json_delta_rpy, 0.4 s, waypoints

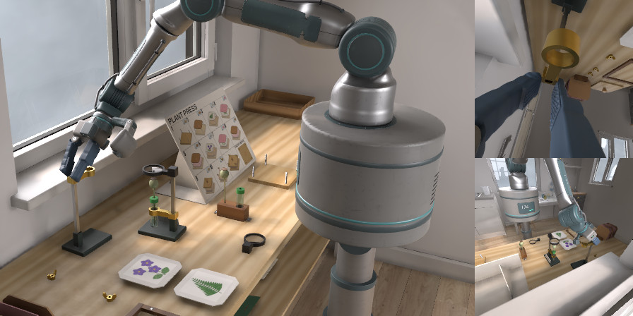R 717 197 228, 12 73 -67, -98 18 1, 20. Camera -107 1435 882, 28 -88 -38, -95 -31 3

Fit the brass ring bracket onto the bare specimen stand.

{"arm": {"position": {"x": 1.3, "y": 0.1, "z": -82.1}, "rotation": {"roll": -0.1, "pitch": -0.1, "yaw": 0.0}, "grip": 0.00}}
